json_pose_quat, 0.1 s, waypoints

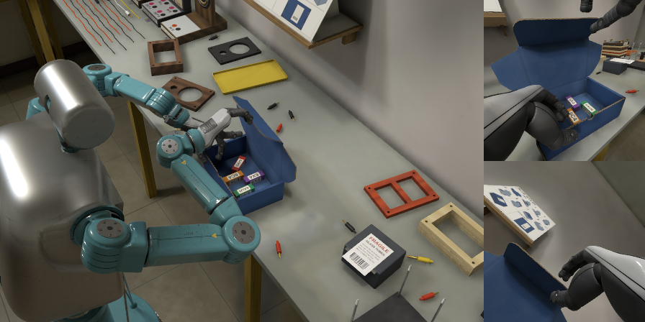R 564 -40 1051, 82 0 -57, 57 -1 82, 30, tips 15 23 124, 21 67 125, 8 69 126. L 510 59 874, -9 -57 -82, -99 15 0, 29, tips 15 -25 124, 18 -69 125, 4 -69 125. Base. Camera 46 -939 1969, 35 61 -71, 86 -50 -1
{"right": {"position": [0.564, -0.040, 1.051], "rotation": [0.328, 0.631, 0.621, 0.330], "gripper": 0.030, "thumb": [0.015, 0.023, 0.124], "index": [0.021, 0.067, 0.125], "middle": [0.008, 0.069, 0.126]}, "left": {"position": [0.510, 0.059, 0.874], "rotation": [0.229, 0.620, -0.724, 0.197], "gripper": 0.029, "thumb": [0.015, -0.025, 0.124], "index": [0.018, -0.069, 0.125], "middle": [0.004, -0.069, 0.125]}, "base": [0.000, 0.000, 0.000]}

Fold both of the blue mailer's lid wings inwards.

{"right": {"position": [0.557, -0.050, 1.054], "rotation": [0.287, 0.642, 0.635, 0.320], "gripper": 0.041, "thumb": [0.015, 0.018, 0.124], "index": [0.021, 0.075, 0.126], "middle": [0.006, 0.073, 0.126]}, "left": {"position": [0.516, 0.069, 0.896], "rotation": [0.227, 0.620, -0.725, 0.195], "gripper": 0.040, "thumb": [0.015, -0.020, 0.124], "index": [0.020, -0.074, 0.126], "middle": [0.004, -0.074, 0.125]}}
